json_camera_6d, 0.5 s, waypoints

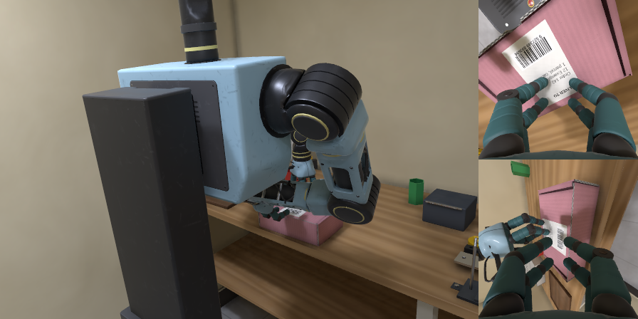R 129 136 1129, 60 30 74, -29 95 -14, 15, tips 18 -16 131, 19 16 131, -19 16 131, -19 -15 131. L 213 123 1237, 11 94 32, -27 -28 92, 30, tips 18 23 131, 19 -22 131, -19 -24 131, -19 24 131. Base. Camera 1410, -10 -95 -31
{"right": {"position": [0.129, 0.136, 1.129], "rotation": [0.743, 0.134, -0.655, -0.294, 0.945, -0.140], "gripper": 0.015, "thumb": [0.018, -0.016, 0.131], "index": [0.019, 0.016, 0.131], "middle": [-0.019, 0.016, 0.131], "ring": [-0.019, -0.015, 0.131]}, "left": {"position": [0.213, 0.123, 1.237], "rotation": [-0.957, 0.189, -0.221, -0.268, -0.279, 0.922], "gripper": 0.030, "thumb": [0.018, 0.023, 0.131], "index": [0.019, -0.022, 0.131], "middle": [-0.019, -0.024, 0.131], "ring": [-0.019, 0.024, 0.131]}, "base": [0.000, 0.000, 0.000]}

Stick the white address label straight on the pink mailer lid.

{"right": {"position": [0.195, 0.110, 1.025], "rotation": [0.829, 0.090, -0.551, -0.229, 0.955, -0.189], "gripper": 0.015, "thumb": [0.018, -0.016, 0.131], "index": [0.019, 0.015, 0.131], "middle": [-0.019, 0.016, 0.131], "ring": [-0.019, -0.015, 0.131]}, "left": {"position": [0.175, 0.131, 1.195], "rotation": [-0.957, 0.187, -0.221, -0.268, -0.278, 0.922], "gripper": 0.030, "thumb": [0.018, 0.023, 0.132], "index": [0.019, -0.023, 0.131], "middle": [-0.019, -0.024, 0.131], "ring": [-0.019, 0.023, 0.131]}, "base": [0.000, 0.000, 0.000]}
